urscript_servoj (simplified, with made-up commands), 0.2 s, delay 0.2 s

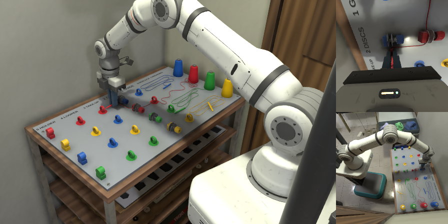R joints -12 62 67 -2 51 88, 730 142 21, 1 -2 -100, -96 -27 0, 6. Torso joints 500. Base. Camera -237 520 649, 70 -46 -55, -53 -85 2
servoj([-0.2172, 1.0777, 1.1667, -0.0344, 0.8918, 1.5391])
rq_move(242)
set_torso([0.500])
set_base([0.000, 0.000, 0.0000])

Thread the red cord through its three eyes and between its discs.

servoj([-0.2466, 1.0810, 1.1678, -0.0229, 0.8885, 1.5614])
rq_move(255)
